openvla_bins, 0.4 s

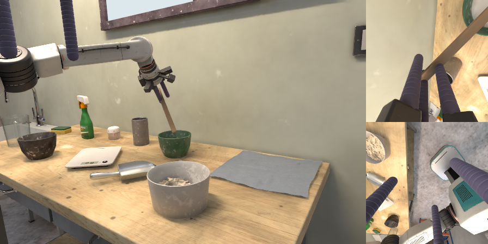R -214 -94 346, 5 98 20, 31 18 -94, 116. L -87 -106 1087, 27 63 73, -22 78 -59, 28. Camera 335, -5 -98 -20

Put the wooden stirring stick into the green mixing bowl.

128 128 128 128 128 128 255 129 148 132 116 130 122 1
